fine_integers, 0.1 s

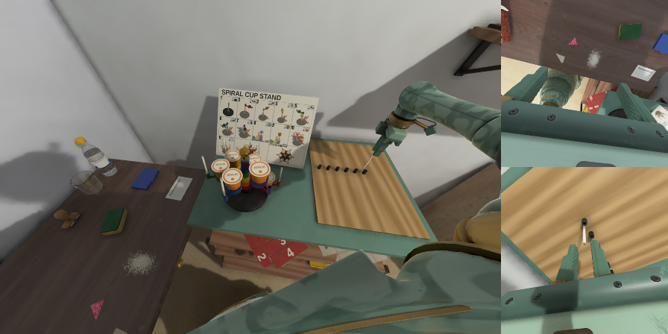R 395 -656 136, 0 0 -100, -71 71 0, 21. L 361 387 347, 0 0 -100, 89 -45 0, 110. Base. Camera 124 -28 577, 62 -24 -75, -36 -93 0
39466,-65596,13632,-12055,29009,58,2112,36084,38655,34670,26762,16390,12,11000,0,0,0

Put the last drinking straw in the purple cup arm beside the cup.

39500,-65591,13209,-12048,29010,55,2112,36092,38672,34658,26764,16388,32,11000,2,-5,-2
